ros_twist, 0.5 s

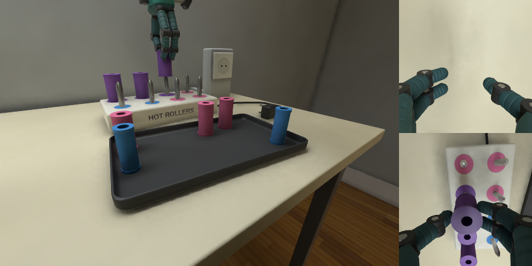R 635 -240 952, -1 -1 -100, -100 0 1, 30, tips 0 -24 145, 12 23 147, -12 24 147. L 454 269 950, 0 -2 -100, 100 0 0, 46, tips 0 32 146, 12 -31 147, -12 -31 147. Base. Head -33 24. Camera 173 -50 943, 77 -50 -41, -55 -84 0

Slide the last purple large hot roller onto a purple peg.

right_twist: {linear: {x: 0.000, y: 0.000, z: -0.024}, angular: {x: 0.01, y: 0.01, z: 0.00}}
right_gripper: {position: 0.015}
right_thumb: {thumb_x: 0.000, thumb_y: 0.000, thumb_z: 0.000}
right_index: {index_x: 0.000, index_y: 0.000, index_z: 0.000}
right_middle: {middle_x: 0.000, middle_y: 0.000, middle_z: 0.000}
left_twist: {linear: {x: 0.000, y: 0.000, z: 0.000}, angular: {x: 0.00, y: 0.00, z: 0.00}}
left_gripper: {position: 0.046}
left_thumb: {thumb_x: 0.000, thumb_y: 0.000, thumb_z: 0.000}
left_index: {index_x: 0.000, index_y: 0.000, index_z: 0.000}
left_middle: {middle_x: 0.000, middle_y: 0.000, middle_z: 0.000}
cmd_vel: {linear: {x: 0.000, y: 0.000}, angular: {z: 0.000}}
head: {pan: 0.00, tilt: 0.00}
